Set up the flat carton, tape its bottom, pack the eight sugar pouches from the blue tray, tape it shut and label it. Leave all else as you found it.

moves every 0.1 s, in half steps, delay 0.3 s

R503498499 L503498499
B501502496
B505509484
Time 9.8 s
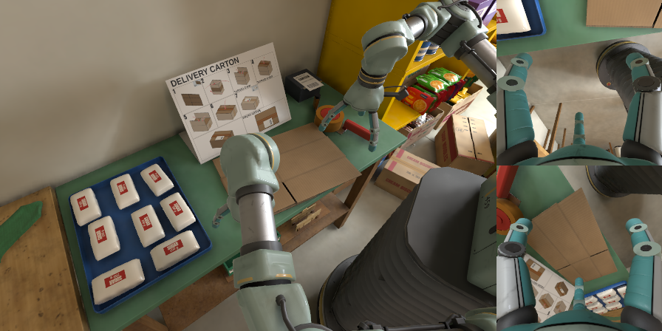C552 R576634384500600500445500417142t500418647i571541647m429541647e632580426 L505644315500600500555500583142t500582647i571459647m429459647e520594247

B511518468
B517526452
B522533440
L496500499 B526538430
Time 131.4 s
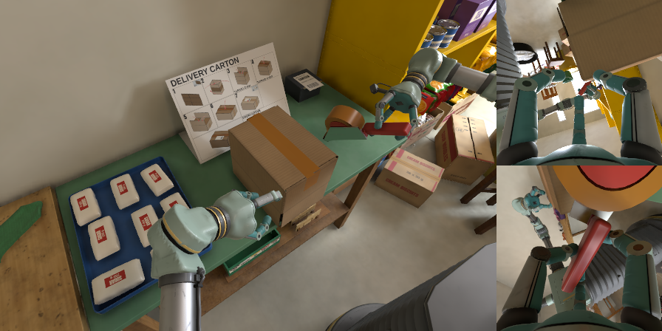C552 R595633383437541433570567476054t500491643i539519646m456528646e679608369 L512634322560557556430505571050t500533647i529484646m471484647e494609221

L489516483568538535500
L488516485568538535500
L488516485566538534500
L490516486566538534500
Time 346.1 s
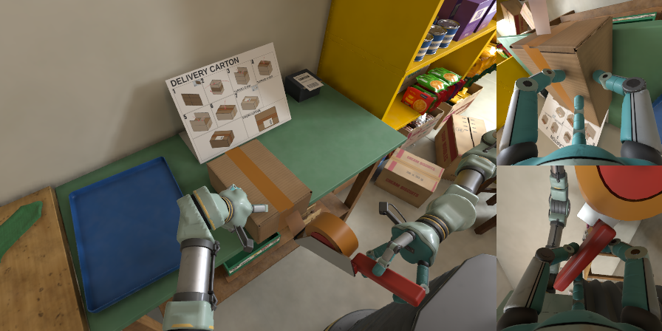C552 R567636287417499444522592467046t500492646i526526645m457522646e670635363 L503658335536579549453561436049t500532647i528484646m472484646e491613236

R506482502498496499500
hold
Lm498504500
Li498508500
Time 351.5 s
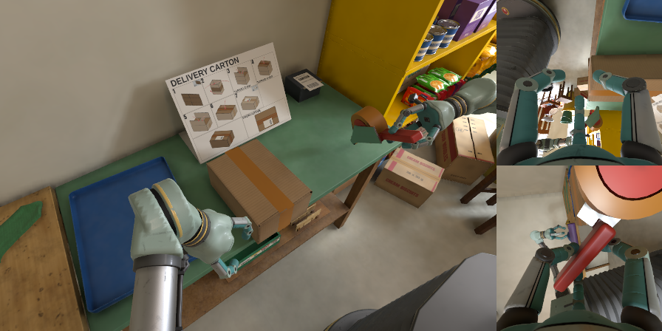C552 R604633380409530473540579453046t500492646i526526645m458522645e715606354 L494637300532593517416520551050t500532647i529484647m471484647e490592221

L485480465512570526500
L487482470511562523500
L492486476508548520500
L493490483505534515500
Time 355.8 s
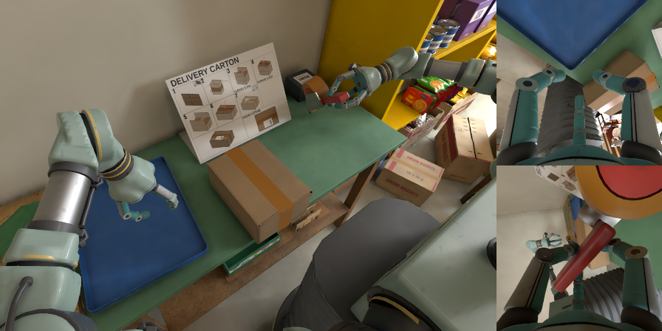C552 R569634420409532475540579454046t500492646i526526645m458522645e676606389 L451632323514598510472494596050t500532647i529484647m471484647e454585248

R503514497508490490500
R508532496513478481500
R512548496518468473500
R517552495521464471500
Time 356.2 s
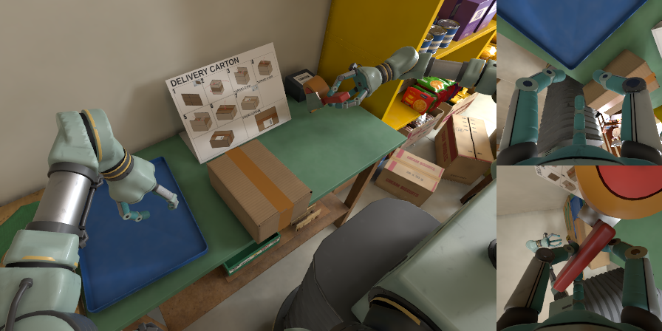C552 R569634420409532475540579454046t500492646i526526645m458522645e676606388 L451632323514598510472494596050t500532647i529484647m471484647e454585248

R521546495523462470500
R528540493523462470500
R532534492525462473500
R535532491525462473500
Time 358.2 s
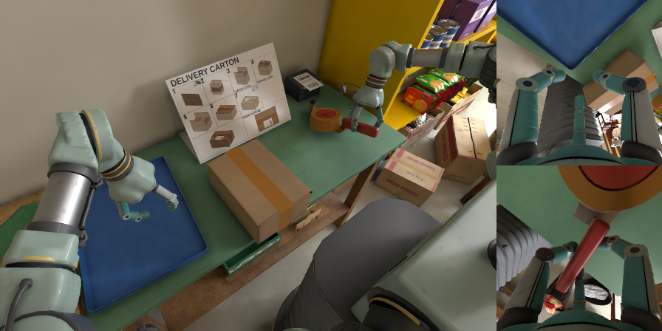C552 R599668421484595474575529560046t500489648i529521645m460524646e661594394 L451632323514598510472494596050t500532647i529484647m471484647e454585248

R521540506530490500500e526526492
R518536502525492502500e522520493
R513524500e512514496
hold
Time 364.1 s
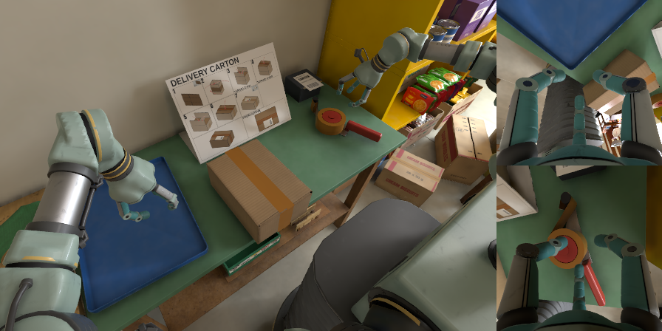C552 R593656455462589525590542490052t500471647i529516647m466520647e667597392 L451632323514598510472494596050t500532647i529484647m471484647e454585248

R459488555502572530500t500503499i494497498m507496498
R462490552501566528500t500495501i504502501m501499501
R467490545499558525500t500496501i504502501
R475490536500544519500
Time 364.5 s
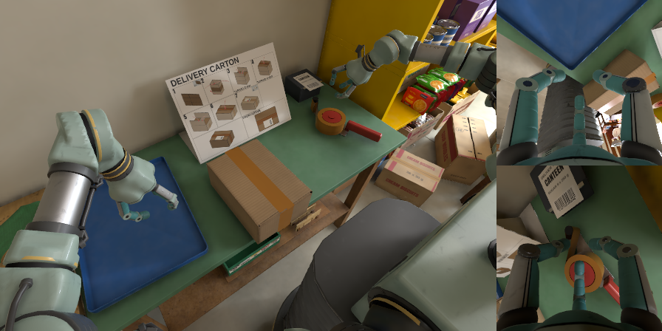C552 R586655465461583540572554458037t500476645i521512645m474515645e662598394 L451632323514598510472494596050t500532647i529484647m471484647e454585248

R483492524502532513500i502501501
R492494512502518507500
hold
hold
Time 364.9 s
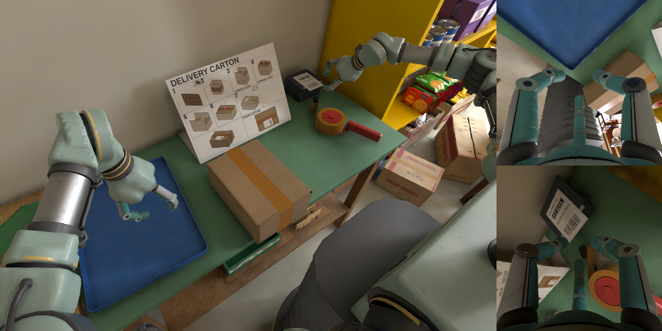C552 R580653473465578552545563437041t500471647i525514646m475514646e654599397 L451632323514598510472494596050t500532647i529484647m471484647e454585248

hold
hold
R495526507
R488554515
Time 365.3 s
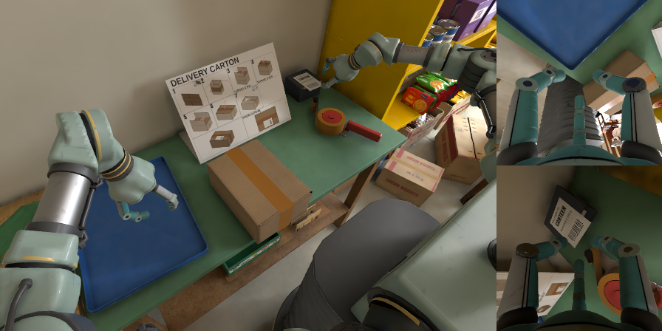C552 R580653475467577555540564434042t500471647i525514647m475514646e654599397 L451632323514598510472494596050t500532647i529484647m471484647e454585248

R483576524
R482580527e448542513
R481564529
R481544529
R481524529
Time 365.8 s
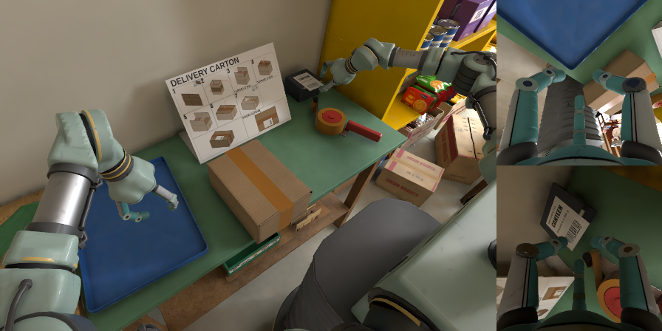C552 R578659477467577555540564434042t500471647i525514647m475514646e651603398 L451632323514598510472494596050t500532647i529484647m471484647e454585248

R481508529
R486502521
hold
hold
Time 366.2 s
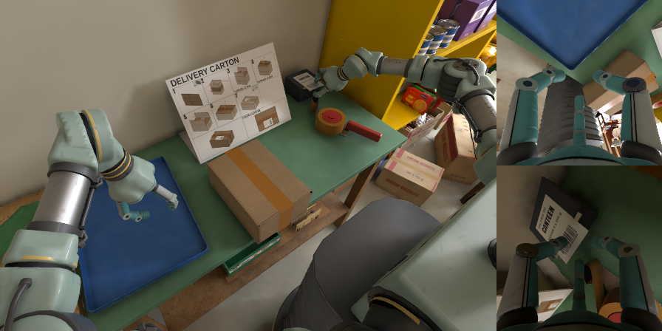C552 R575668482467577555540564434042t500471647i525514647m475514646e643607400 L451632323514598510472494596050t500532647i529484647m471484647e454585248

R501496498
hold
hold
Rt500505500i496498500m504498500
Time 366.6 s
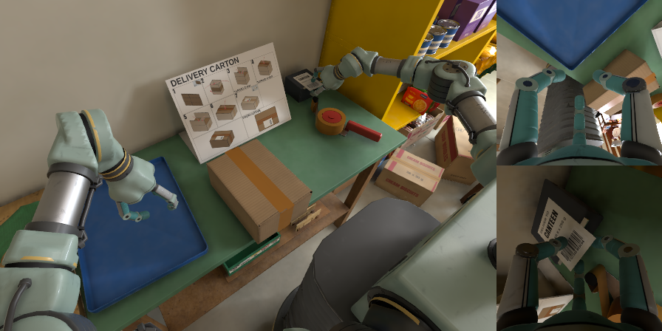C552 R573669485467577555540564435042t500471647i525514647m475514646e639609400 L451632323514598510472494596050t500532647i529484647m471484647e454585248

R501494498
R501492498t500505500i496498500m504498500
Rt500505500i496498500m504498500
R501492498t500505500i496498500m504498500
R501492498500498500500t500505500i496497500m504498500
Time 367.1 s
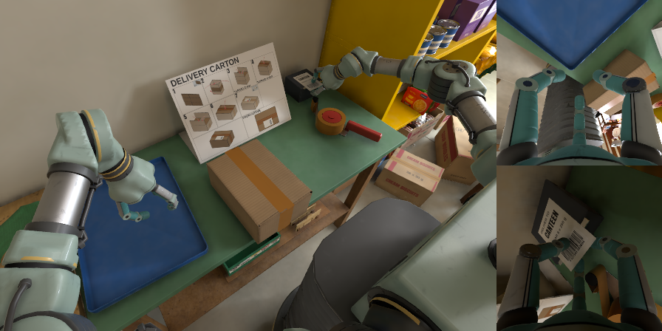C552 R573669485467577555540564435034t500475647i522513647m478513646e639609400 L451632323514598510472494596050t500532647i529484647m471484647e454585248

R501492498t500505500i496497500m504498500
R501492496t500505500i496497500m504497500
R501494496500500500500t500505500i495498500m504497500
Rt500505500i495498500m504497500
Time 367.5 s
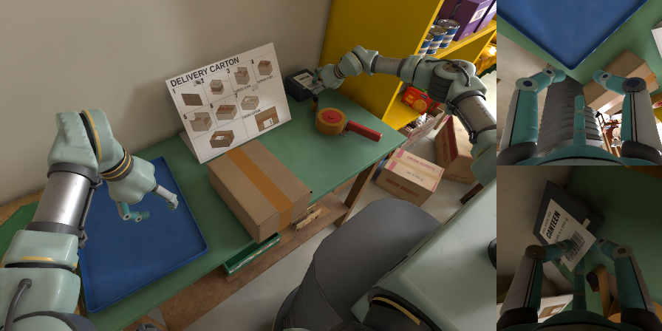C552 R573668485466577555540564435024t500482647i518510647m483510646e639608400 L451632323514598510472494596050t500532647i529484647m471484647e454585248

Rt500505500i495498500m504498500
Rt500501500i495497500m505498500
Ri495497500m500500499
Ri495497499m499500499
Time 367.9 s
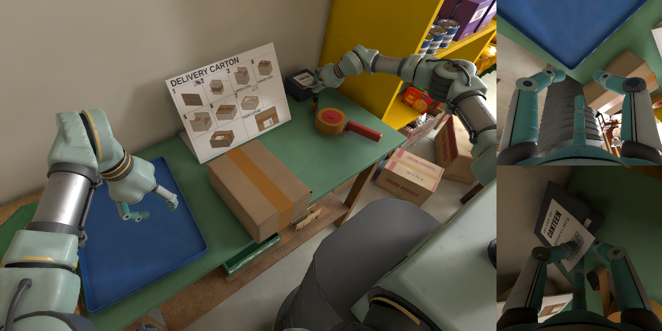C552 R573667485466577555540564435012t500487647i513508647m487508647e639608400 L451632323514598510472494596050t500532647i529484647m471484647e454585248

Rt500502499i498499499m502498499
Rt500511495i489493493m513492494
Rt500519489i480487484m523487485
Rt500525484i473484477m526485480
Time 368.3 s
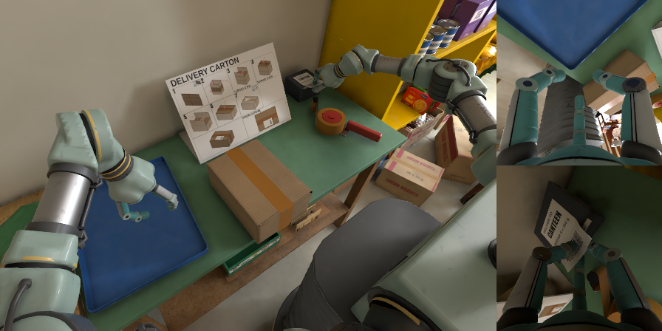C552 R573667485466577555540564435009t500487647i508505647m488507646e639608400 L451632323514598510472494596050t500532647i529484647m471484647e454585248

R503496497t500520488i479488483m521488484
R501482496t500516491i484491488m515491489
R500464500t500511495i489494493m510494494
R497448503t500510495i490495494m509495495
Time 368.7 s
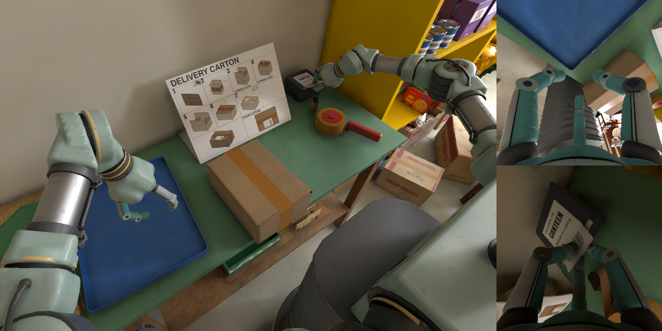C552 R573667485466576555540565435000t500490646i505502644m494503644e639608400 L451632323514598510472494596050t500532647i529484647m471484647e454585248

R495436509t500511494m510495494
R491436514t500512494i488494492m511494493
R488436517i487494491m512494492
R487430508t500513493i486493490m513493491
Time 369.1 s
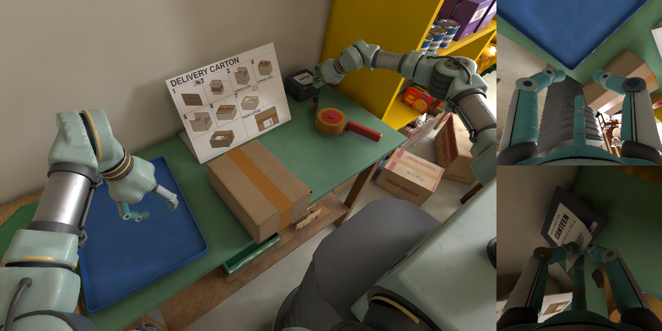C552 R572662486466577555540564435000t500490646i505502644m494503644e638606400 L451632323514598510472494596050t500532647i529484647m471484647e454585248

R488422492i485492490m514492491
R494406470t500514492i484492489m515492490
R500398453t500515491i483491488m516491489
R502400448t500516491i483491487m517491488
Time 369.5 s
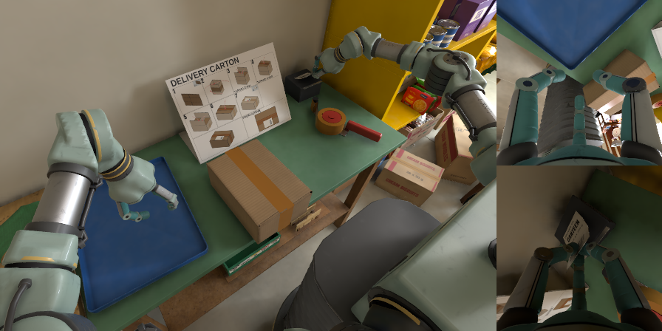C552 R571653488466577554540564435000t500491646i505502644m494503644e634602400 L451632323514598510472494596050t500532647i529484647m471484647e454585248

R503412450t500516490i482490486m518490487
R501434462t500517490i481489486
R501452473t500518489i480489484m519489485
Ri479488484m520489485
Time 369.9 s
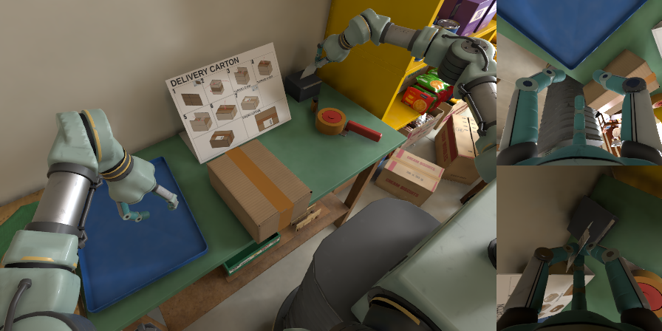C552 R570638482466577555540564435000t500491646i505502644m494503644e639594399 L451632323514598510472494596050t500532647i529484647m471484647e454585248

R501486490t500519488i478488483m521488484
Ri477487482m522488483
Rt500521487i477487481m523487482
Ri476487480
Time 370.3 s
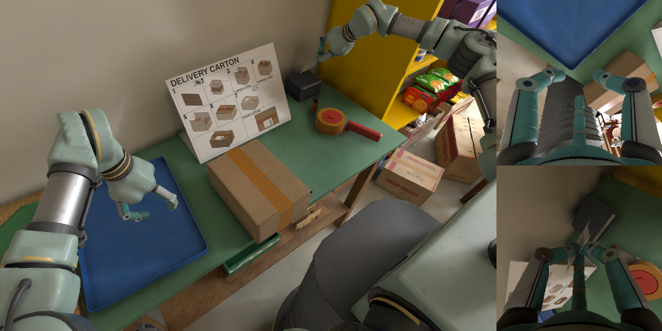C552 R570631478466577555540564435000t500491646i505502644m494503644e642588398 L451632323514598510472494596050t500532647i529484647m471484647e454585248

hold
R499496491
R481496457
R461494418502498501500
R442494382e514474490
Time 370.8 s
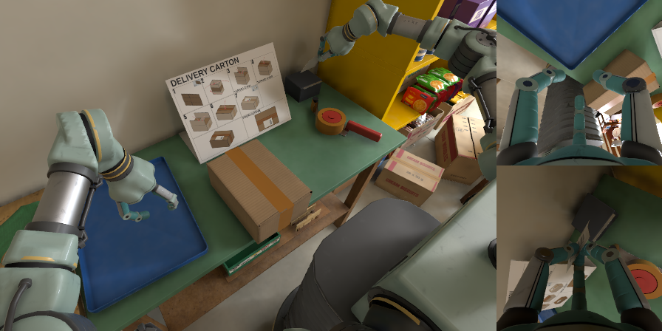C552 R570631478466577555540564435000t500492646i505502644m494503644e642588398 L451632323514598510472494596050t500532647i529484647m471484647e454585248

R436492365e506468489
R432492359501498503500e495464490
R433492359501498503500e483470494
R433494361501496503500e474472495
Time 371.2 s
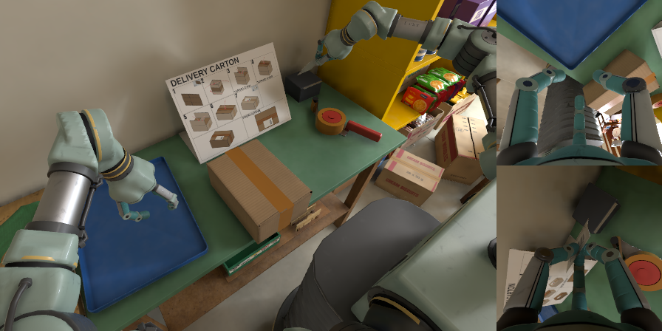C552 R565630469466576555541565435000t500492646i505502644m494503644e644586397 L451632323514598510472494596050t500532647i529484647m471484647e454585248

R433494361
R432494363
R430494363500498500500
R430496364502498501500
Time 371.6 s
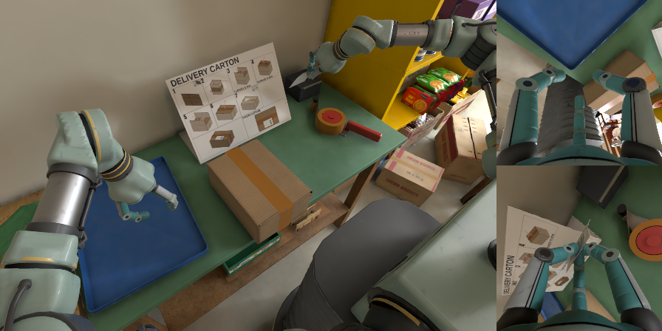C552 R555629448465575555541566437000t500492646i505502644m494503644e644581395 L451632323514598510472494596050t500532647i529484647m471484647e454585248

R428496364502496501500
R427500366e407466486
R427500366502496501500
R424502367
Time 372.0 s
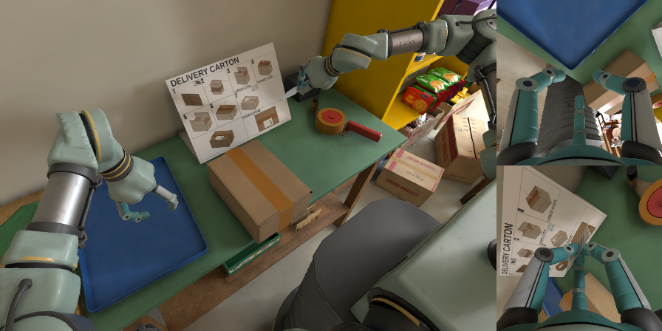C552 R544629427464575555541566437000t500492646i505502644m494503644e636576394 L451632323514598510472494596050t500532647i529484647m471484647e454585248

R424502369501498503500
R421502370501498503500
R421504370501496503500
R421504370
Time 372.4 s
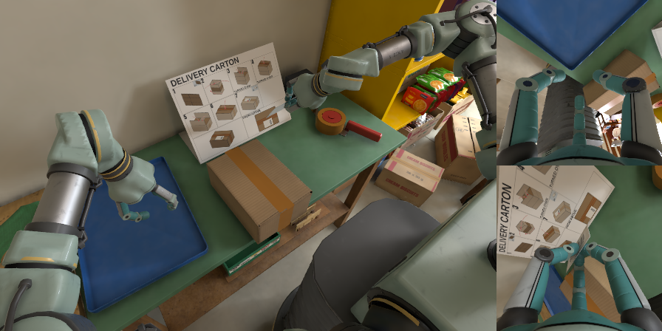C552 R532629406462574556542567439000t500492646i505502644m494503644e621570391 L451632323514598510472494596050t500532647i529484647m471484647e454585248

R421506370
R420506372502498501500e372488431
R420506372502498501500e376490424
R426504380501496503500
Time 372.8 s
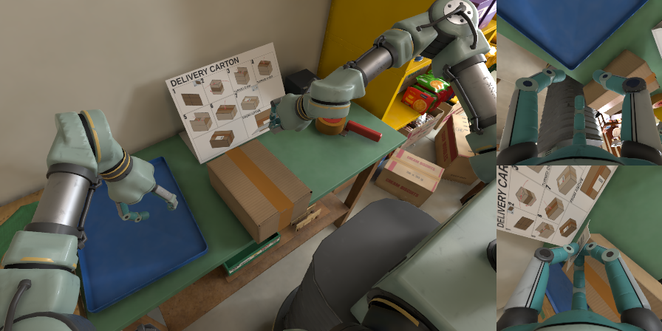C552 R520630386461573556542568440000t500492646i505502644m494503644e602567385 L451632323514598510472494596050t500532647i529484647m471484647e454585248

R436504394
R452502419
R469502444
R484500469
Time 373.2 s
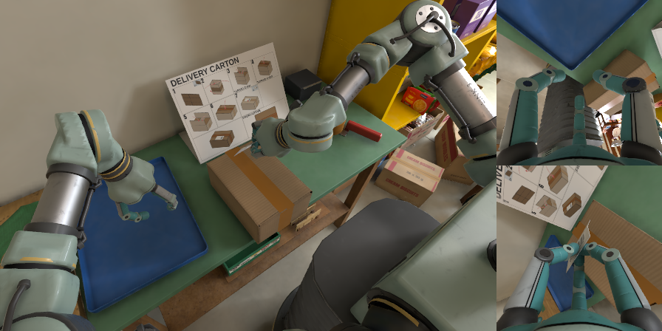C552 R506631364460572556543569441000t500492646i505502644m494503644e580565371 L451632323514598510472494596050t500532647i529484647m471484647e454585248

R493498485
hold
hold
hold
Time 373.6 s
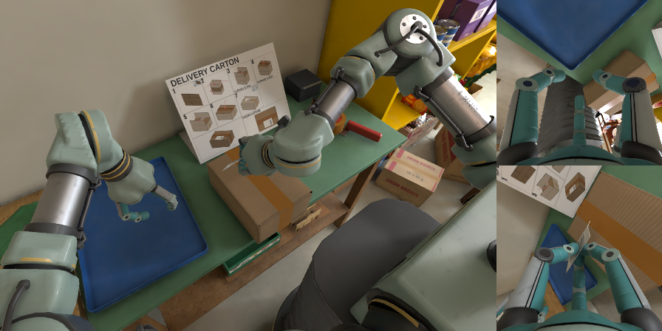C552 R500632355459572556543569441000t500492646i505502644m494503644e574565367 L451632323514598510472494596050t500532647i529484647m471484647e454585248

R504498499502500501500
hold
R506506500
R509524499 L501498503
R513540494498500499500 L518502521499496502500
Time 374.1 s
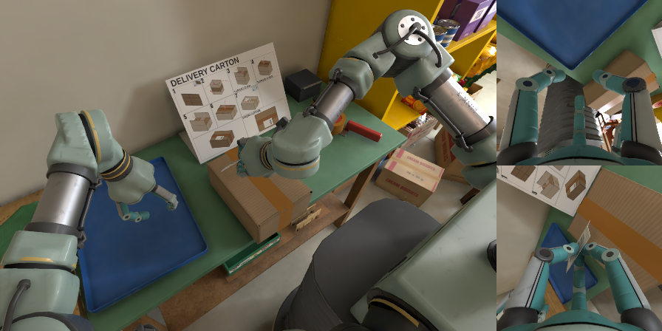C552 R500632354459572555543569441000t500492646i505502644m494503644e574565366 L451632323514598510472494596050t500532647i529484647m471484647e454585248

R517548489 L548510549496488505500
R519546481495500496500 L581518578494482506500
R524544475495500496500 L604526595490476509500
R525542473493500495500 L613528600490474509500
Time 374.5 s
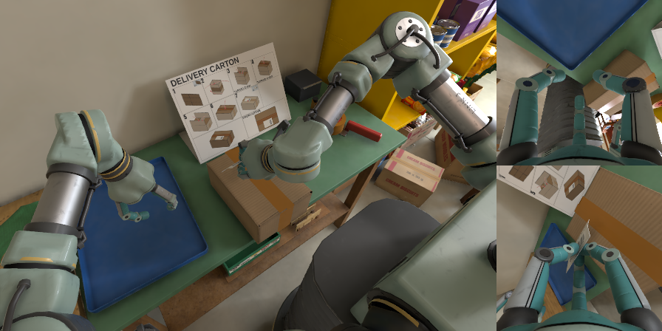C552 R501635354459572556543569442000t500492646i505502644m494503644e573567366 L451632323514598510472494596050t500532647i529484647m471484647e454585248

R523544470 L616528603490474509500
R520546473 L615528601492474510500
R517548476 L614528602492474510500
R514544486 L613530600492474510500
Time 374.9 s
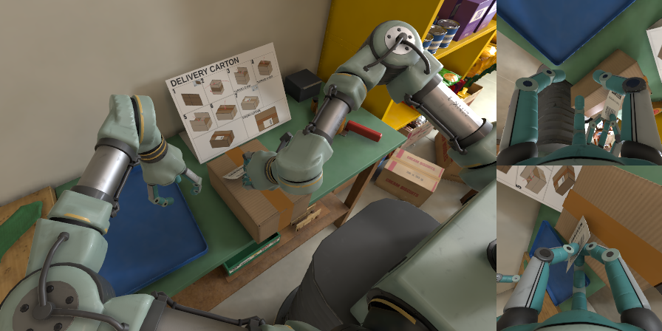C552 R503642351460574554544567440000t500492646i504502644m494503644e571571367 L464636336509599507462497592050t500532647i529484647m471484647e455585262

R506538496502500501500 L612530597493474508500
R502528501 L598536575494478506500
L574544543
R499506502 L547552512
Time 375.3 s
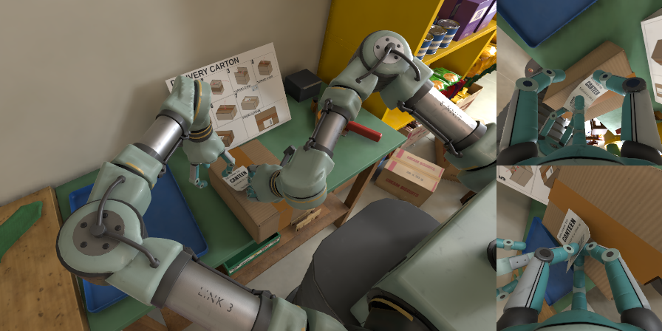C552 R506650348461575553544566439000t500492646i504502644m494503644e568575366 L481641352503600503449499586050t500532647i529484647m471484647e461585282

L529554491
L517548487
L510542489
L506534494
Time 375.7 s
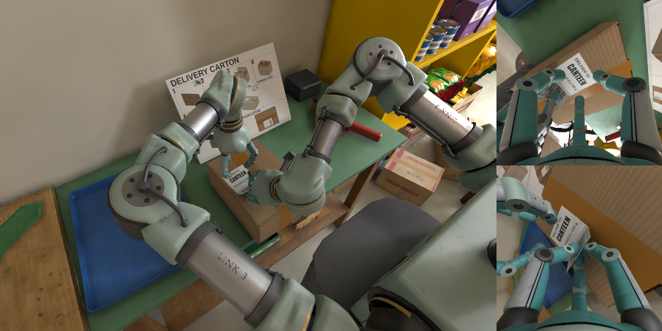C552 R506654348461575554544566440000t500492646i504502644m494503644e566577366 L493648362501600500441500581050t500532647i529484647m471484647e468588296

L505530498
L503522497
Rm523487481 L503522497
Lm500499500
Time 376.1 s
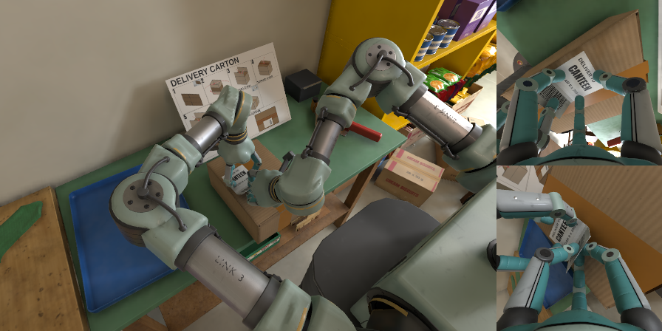C552 R506654348461575554544566440000t500492646i504503644m494503644e566577366 L495655360501600500441500581050t500532647i529484647m471484647e467593296

Li499499501
hold
Lt500501500
Li499499502
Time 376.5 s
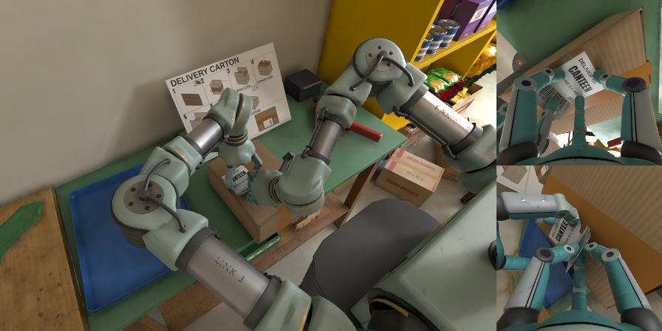C552 R506654348461575554544566440000t500492646i504503645m494503644e566578366 L496656360501600501441500581050t500533647i529484646m471484646e466593296

Li499498502m501498501
hold
R502498501 Li498498502
Li498498503
